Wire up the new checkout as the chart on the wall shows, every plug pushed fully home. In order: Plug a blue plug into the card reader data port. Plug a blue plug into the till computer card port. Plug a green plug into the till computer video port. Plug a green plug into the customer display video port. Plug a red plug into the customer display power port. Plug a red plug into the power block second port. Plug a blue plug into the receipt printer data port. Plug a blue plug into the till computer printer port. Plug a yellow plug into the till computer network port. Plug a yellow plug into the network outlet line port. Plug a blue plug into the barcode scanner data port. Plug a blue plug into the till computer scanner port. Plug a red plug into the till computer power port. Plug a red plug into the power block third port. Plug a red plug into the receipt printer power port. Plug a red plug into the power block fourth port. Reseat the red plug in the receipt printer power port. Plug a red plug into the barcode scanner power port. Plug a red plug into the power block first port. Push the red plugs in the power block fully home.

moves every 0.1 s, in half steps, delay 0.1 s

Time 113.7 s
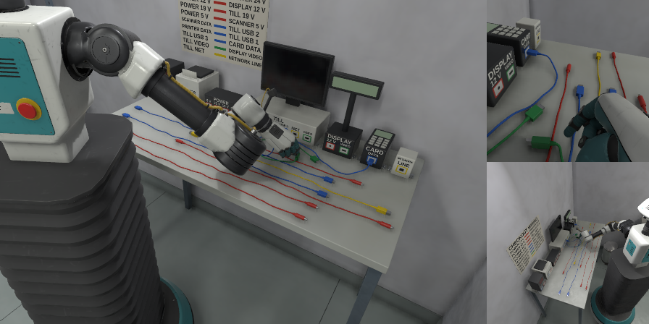C536 R547663490533588535574499433019t515523624i515571625m506543574r490540566l478539559e500610412

R500508502502540502500t500504500i500495500
R499510504502540502500t500504500i500495500
R502508502502540500500t500504500
R502508500502540500500t500504500
R502510500502540500500t500503499i500496499r500500499
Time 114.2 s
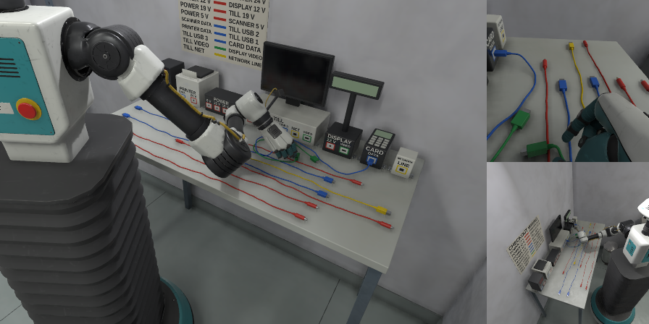C536 R548665489541588525550502413009t515529624i515563626m506543574r490540566l478539559e493620423

R502514500502538502500t500507498i501491498m500500498r500501498l501500498
R500516502500526500500t500501500i500498500m500500501r499500500l501500500
R500516502500514500500t500504499i500497499m500500499r500500499l500500499
R498518500t499498501i499505501m500500501r500500501l500500501
R498516498t500498501
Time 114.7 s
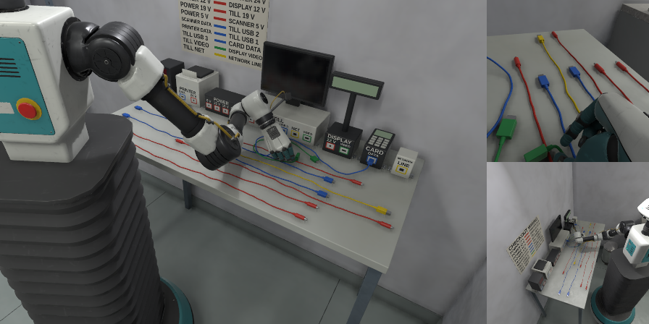C536 R549670489546588514525503403001t515535623i516557624m506543573r490540565l479539559e487624435

R496510497
hold
hold
Rt500506500i501495500
hold
Rt500505500i501495500
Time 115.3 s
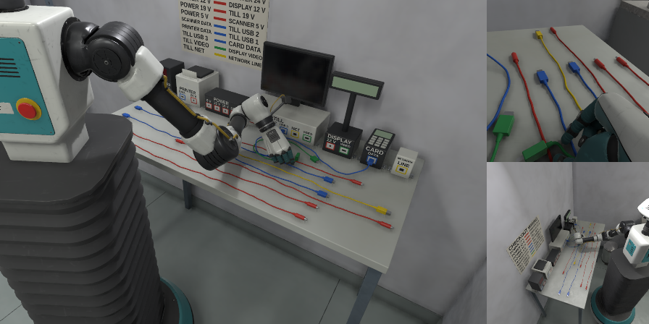C536 R548672489546588514525503403001t515535624i516559626m506543574r490540566l479539559e486625435

Rt500505500i500495500
Rt500504500i500495500
Rt500505500i501495499
Rt500506500i501494499
hold
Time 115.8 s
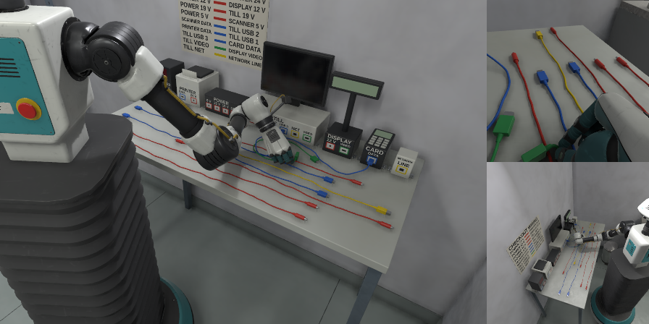C536 R548672489546588514525503403000t515541625i517552626m506543574r490540566l479539559e486625435

R498496500t500506499
R498486500500496498500t501507497i501494498
R500476500500492498500t502517493i503483493m500500498r500500498l500500498
R508472501501488496500t503527487i505474487m500500497r500500497
R518474501501486496500t504530486i505471485m500500497r500500497l501500497
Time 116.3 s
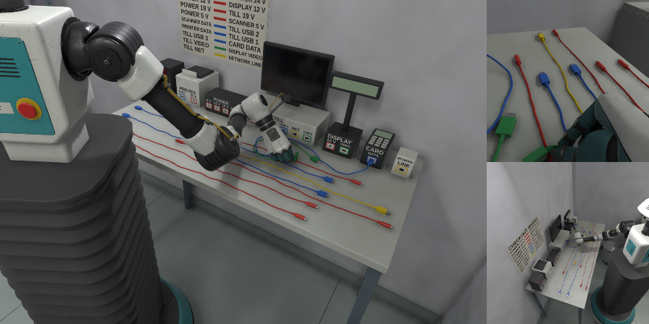C536 R549670489546587516527503404000t515542625i517552626m506543574r490540565l479539559e487624433

R538480505501480494500t504529486m500500497r500500497l501501497
R555486510501476494500t505524488i505476488m500500497r500500497
R567492510501474492500t504514494i503486494m500500497r500500497l500500498
R569494512501474492500t503507496i502492497m500500497r500500497l500500498
R567494512501474492500t502502498i500498499m500500497l500501498
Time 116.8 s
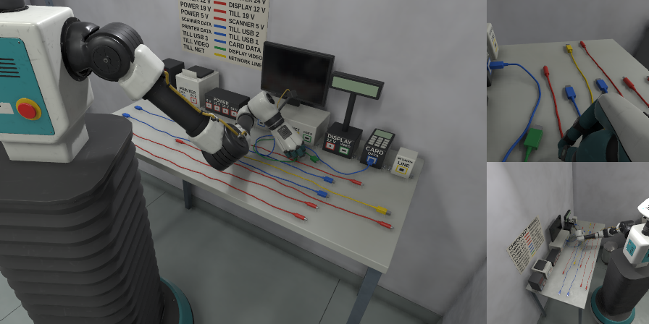C536 R560666491546585525544502410000t513544624i518551626m506544568r490540560l479540555e493619429

R563492511501476492500m500500497r500501498l500501498
R540494505501484494500m500501499r499502499l500501500
Rm500500501r499501501l500500501
Rm500500502
Rm500500502r500500502l500499501
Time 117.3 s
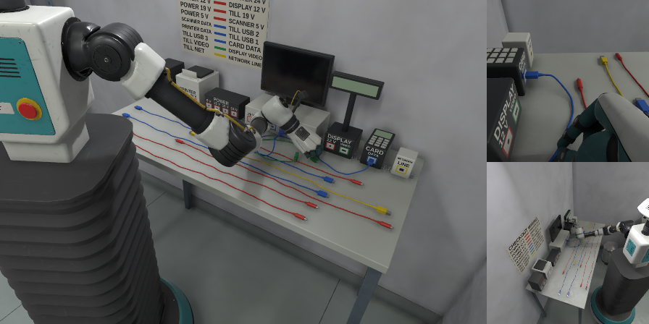C536 R572666493546583533558500418000t514542623i518552626m506544566r490541559l478541553e497616428

hold
Rm500500501l501500501
Rt500503499
R498498502
hold
Ri500498499
R496496499
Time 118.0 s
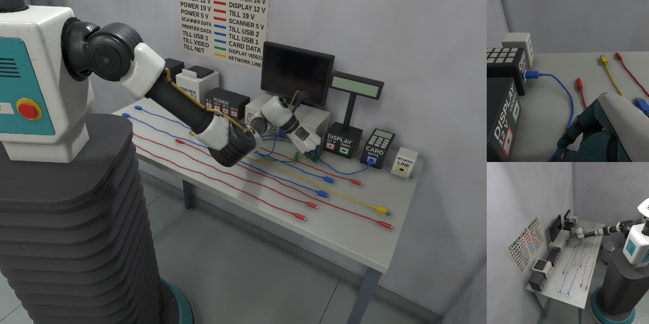C536 R572666493546583533558500418000t513541623i518552625m506544568r490542560l479540555e496616429

Rt501503499
hold
R486494498500506502500t501502499i501498500m500500501r500500501
R463490493497518504500t501496500i500503501m500500503r500500502l500500502
R445488492497528506500t500491500i499508501m500500505r500499505l501498503
R438490493497530506500t500490500i499510500m500500505r500498504l500498503
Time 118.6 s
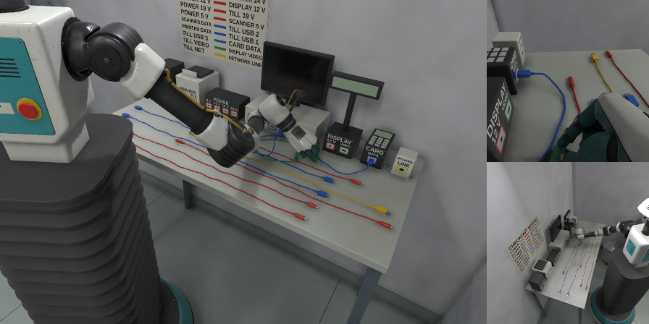C536 R566665492547584527549500413000t514538623i518556626m506544571r490541563l479540557e495618430

R440496493497530506500i498507500r500499503l500499503
R443504492497530508500t501497501
R445510492497530508500t501500501i499500500
R449514491497528508500
R459512493497522506500
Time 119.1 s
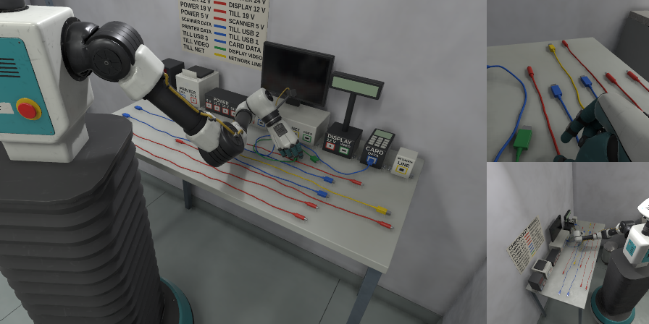C536 R552667490547587512525500403006t515531624i516562626m506544574r490540566l479539559e488623437

R478504496t500501500i499500500
R492498499500504500500
hold
hold
R498504500
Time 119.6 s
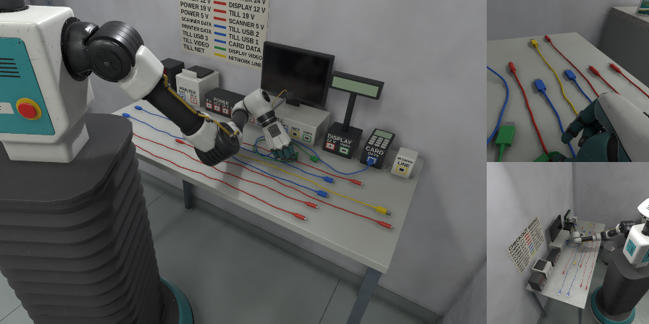C536 R549668489547588509519500402006t515532624i515562626m506544574r490540566l479539559e487624438

R498510500
R498514500
R500512500
R498512500t500501500
R498512498
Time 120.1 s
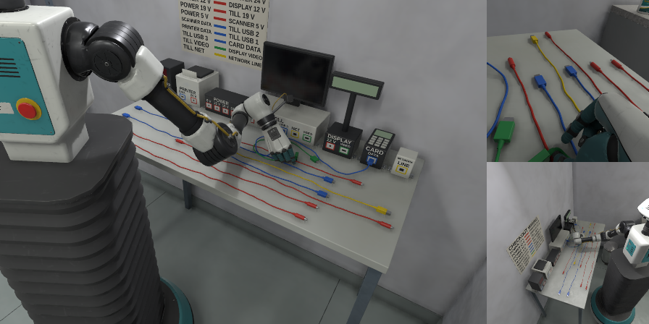C536 R550672489547588509519500402005t515532624i515562626m506544574r490540566l479539559e485625439

hold
hold
R498502500i500499499
Rt500504500i501493499
Ri501494500
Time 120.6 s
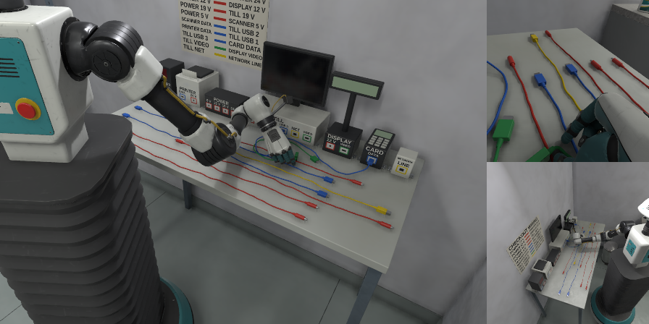C536 R549672489547588510520500402003t515534624i516560626m506544574r490540566l479539559e485625439

Rt500504500i501495500
Rt500505500i501495500
Rt499505500i500494500
Rt499506500i500494499
Rt499507499i501494498
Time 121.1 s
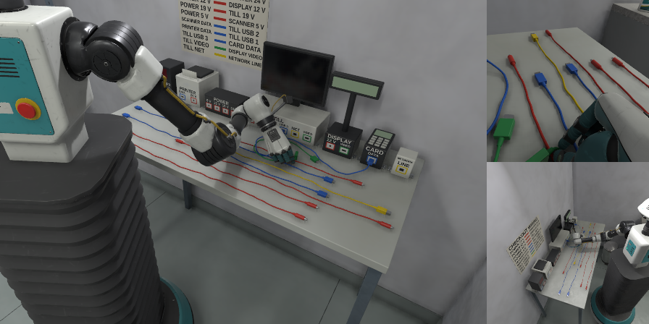C536 R549672489547588510520501402000t516537625i516552626m506544574r490540566l479539559e485625439

Rt499509499
Rt499507499i500499500
Rt499509496i500495498m500500499r500500499
Rt500514494i502489496m500500497r500500497l501501498
R499498496t500517493i503485494
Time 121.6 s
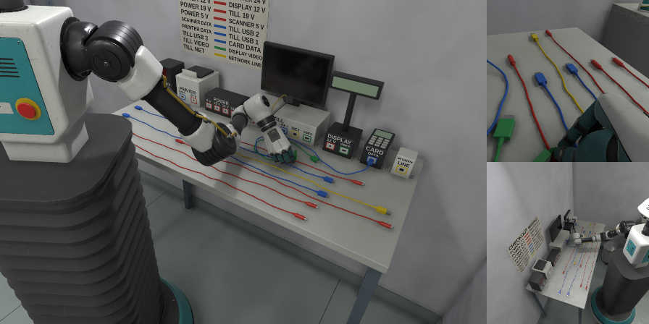C536 R550672489547588510520500402000t517541625i517551625m506544573r490540565l479539559e485625439

R496492497m500500497r500500497l501500497
R498486498m500500497r500500497l500500498
R498480500t500510497i496490496m500500497l500500498
R498484500t501506498i495494497m500500497r500500497l500500498
Ri497493497m500500497l501501498
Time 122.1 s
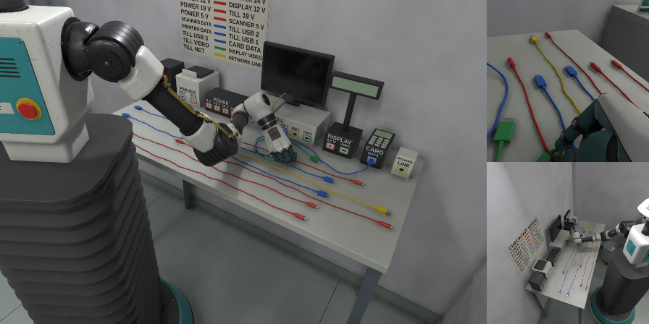C536 R550670489547588510520500402000t511542624i517550625m506544568r490540560l479539555e486624438

Rt504510497i501490496m500500497r500501497l501501498
R498496500t505514496i502490496m500500497l500501498
Rt504503500i499503501m500500501r500501500l500501500
Rm500500505r500500503l500499503
Rm500500506r500500505l500499505
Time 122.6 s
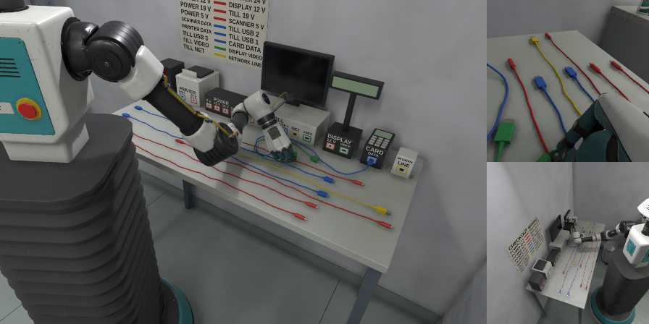C536 R550670489547588509520500402000t511540625i517550625m506544566r490541559l479541553e486624439

Rt504509498i501494498l500499503
Rt504505499i501496499m500500501r500500501
hold
Rt503503499i500499500m500500501r500500501l501500501
Rm500500502
Ri500498499l500500501
Rt503504498
Rt503503499i500499500
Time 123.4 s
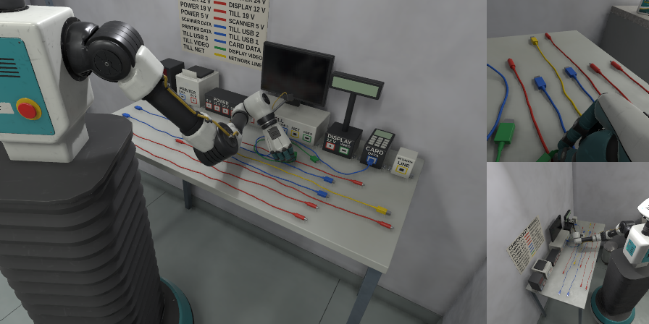C536 R550670489547588509520500402000t512541625i517551625m506544572r490541564l479540558e486624439

Rt503502499i500502500r500500501
Ri500503501m500500501l500500501
Rt502503499i500501500r500500501
Rt502505499i500499500
Rt503506498i501496498m500500499r500500499l501500499
Rt502502499i500499499r500500499
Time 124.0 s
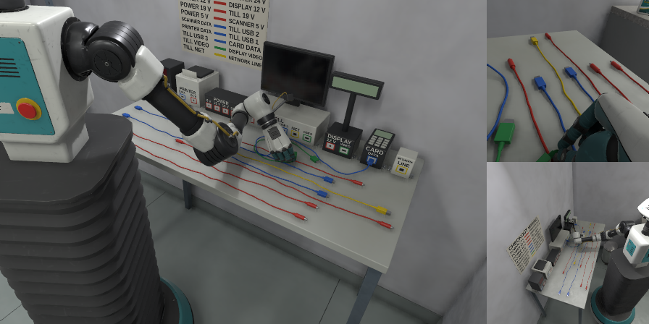C536 R550670489547588509520500402000t512541624i517552626m506544573r490541565l478539559e486624439

Rt502493500i499508501m500499500r500500501l501500500
Rt502486500i498515500m500500502l500500501
Rt501486500i498514500
hold
Rt500497500
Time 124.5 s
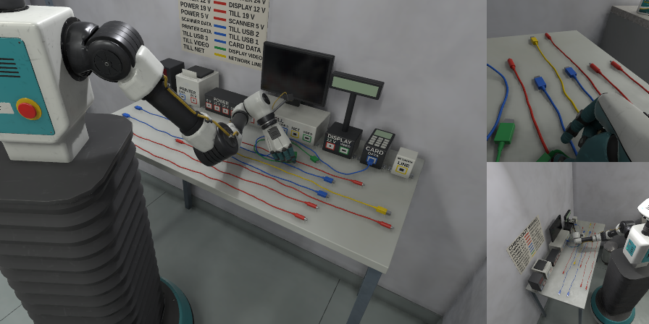C536 R550670489547588509520500402011t514528624i516566625m506544574r490541565l479539559e486624439

hold
hold
R498488498497488504500
R500480498497474508500
R502474498496464509500
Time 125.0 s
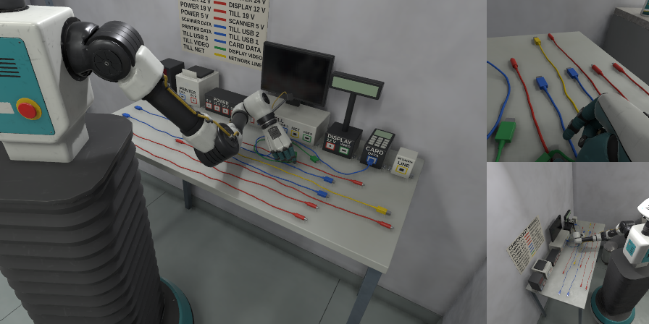C536 R550669489545589511525499403014t514527624i515567625m506544574r490541565l479539559e486624437

R502476498496462509500
R502480502494462509500
R503486505494464509500
R505492509494464511500
R506496511496464511500
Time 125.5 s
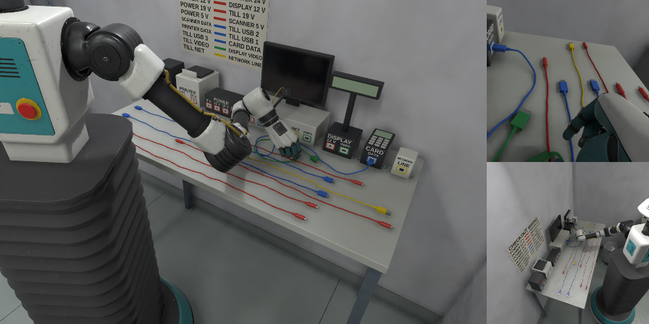C536 R550665490530593520557499418014t514527624i515567625m506544574r490541565l479539559e495617425

R508498512496462509500
R508498512496462509500
R508498512494462511500
R506496511494464511500
R506498511496464509500
